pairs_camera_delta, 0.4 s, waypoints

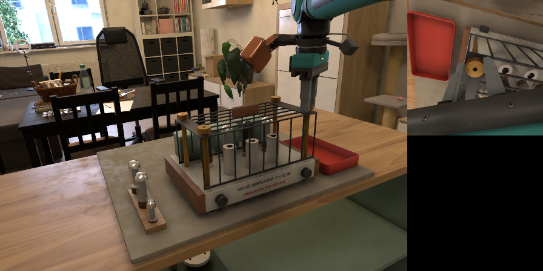R 250 -75 690, 6 93 35, -62 31 -72, 26. Camera 399, -6 -94 -35

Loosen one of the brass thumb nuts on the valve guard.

position x=-1 y=+0 z=-1 rotation rx=-3.8 ry=-57.7 rz=-21.4 grip=-14
